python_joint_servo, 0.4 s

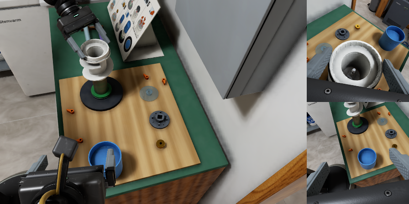R joints 83 50 -57 123 -65 22 -97, 453 -133 390, 2 76 -65, 100 0 3, 110. L joints 81 83 -94 130 -27 -1 -101, 465 306 260, 51 -63 -59, -78 -63 0, 91. Torso joints 820. Camera 541 -329 837, 12 57 -81, 99 -12 6
right.servo_j([1.444, 0.878, -0.998, 2.145, -1.135, 0.377, -1.687])
right.gripper.move(0.110)
left.servo_j([1.412, 1.457, -1.643, 2.264, -0.471, -0.018, -1.757])
left.gripper.move(0.091)
torso.move(0.820)

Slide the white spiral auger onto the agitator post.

right.servo_j([1.442, 0.879, -0.999, 2.146, -1.134, 0.376, -1.689])
left.servo_j([1.312, 1.407, -1.794, 2.186, -0.271, -0.052, -1.912])
left.gripper.move(0.081)
torso.move(0.821)
